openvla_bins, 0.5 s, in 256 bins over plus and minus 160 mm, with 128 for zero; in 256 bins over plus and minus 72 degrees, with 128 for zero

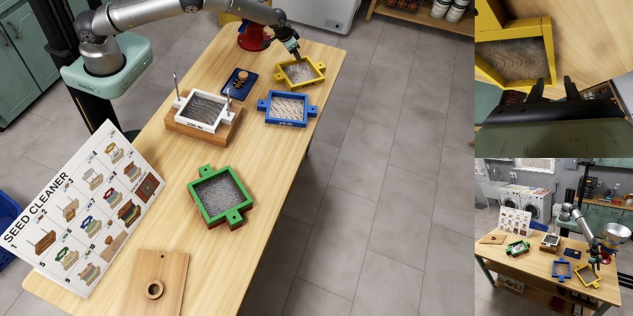R 251 -453 1537, 46 36 82, -36 -76 54, 40. Base. Camera 1052, 1 -57 -82

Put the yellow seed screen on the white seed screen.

128 142 147 128 128 128 94 128 128 128
